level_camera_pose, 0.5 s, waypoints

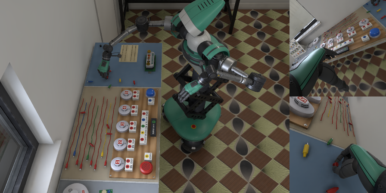R -343 1547 1497, 0 100 1, -38 1 -93, 3, tips 16 33 124, 17 58 125, 7 44 71, -9 40 63, -21 39 57. L 221 1318 1099, 0 100 0, 98 0 20, 96, tips 15 12 123, 21 -106 124, 4 -106 125, -13 -107 122, -28 -104 102. Base. Camera 1563, -3 77 64, 100 4 0
R414887624500600501462501407003t500500500i500500500m500500500r500500500l500500500 L555830525500600500598500520096t500500500i500500500m500500500r500500500l500500500 B500500500

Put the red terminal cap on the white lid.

R418877626500600501470501405000t501516494i502484494m500500495r500500495l500501496
